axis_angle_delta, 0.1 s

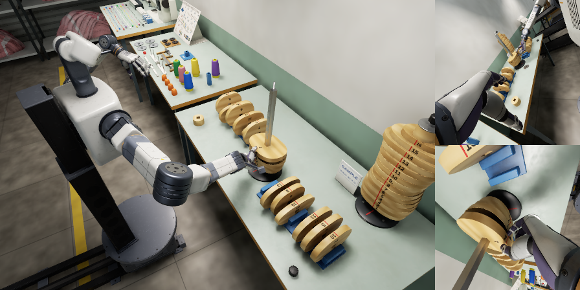R 515 -449 170, 92 38 -2, -3 2 -100, 10, tips 16 36 124, 14 77 125, 6 45 63, -10 43 56, -22 42 51. L 355 251 334, 12 -32 -94, -32 88 -34, 96, tips 15 12 123, 21 -106 124, 4 -106 125, -13 -107 122, -28 -104 102. Base. Camera -110 -998 998, 44 58 -69, 76 -65 -6

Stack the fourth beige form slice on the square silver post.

right position: -1.5 0.4 0.1; rotation: -0.70 0.42 0.58 0.9; gripper: 1.0; thumb: 0.0 0.0 0.0; index: 0.0 0.0 0.0; middle: 0.0 0.0 0.0; ring: 0.0 0.0 0.0; little: 0.0 0.0 0.0
left position: 0.0 0.0 0.0
base: 0.0 0.0 0.0
